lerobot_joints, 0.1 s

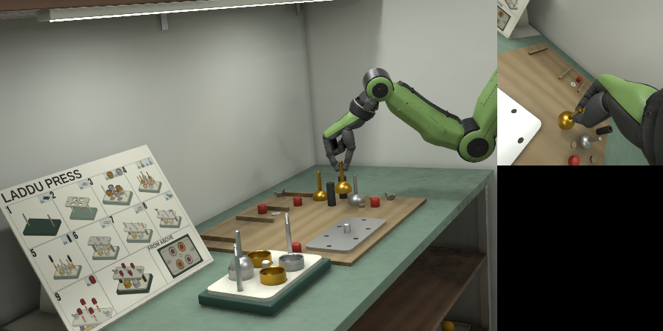R joints 22 16 110 -99 26, 550 -279 136, -1 0 -100, 89 -46 -1, 0, tips 15 36 124, 17 55 126, 6 45 63, -10 43 56. Torso joints 779. Base. Camera 834 1414 521, -3 -98 -21, -99 5 -10
{"j1.pos": 21.9, "j2.pos": 16.1, "j3.pos": 109.5, "j4.pos": -98.6, "j5.pos": 25.7, "grip.pos": 0, "thumb_x.pos": 15.4, "thumb_y.pos": 36.1, "thumb_z.pos": 124.3, "index_x.pos": 17.0, "index_y.pos": 55.2, "index_z.pos": 125.7, "middle_x.pos": 6.5, "middle_y.pos": 45.2, "middle_z.pos": 62.5, "ring_x.pos": -9.8, "ring_y.pos": 42.6, "ring_z.pos": 56.2, "t1.pos": 778.5, "forward.pos": 0.0, "left.pos": 0.0, "turn_left.pos": 0.0}

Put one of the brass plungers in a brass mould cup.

{"j1.pos": 31.7, "j2.pos": 13.9, "j3.pos": 93.0, "j4.pos": -90.2, "j5.pos": 20.3, "grip.pos": 0, "thumb_x.pos": 17.9, "thumb_y.pos": 51.9, "thumb_z.pos": 119.1, "index_x.pos": 19.1, "index_y.pos": 39.6, "index_z.pos": 119.4, "middle_x.pos": 6.5, "middle_y.pos": 45.1, "middle_z.pos": 63.2, "ring_x.pos": -9.8, "ring_y.pos": 42.7, "ring_z.pos": 56.1, "t1.pos": 778.6, "forward.pos": 0.0, "left.pos": 0.0, "turn_left.pos": 0.0}
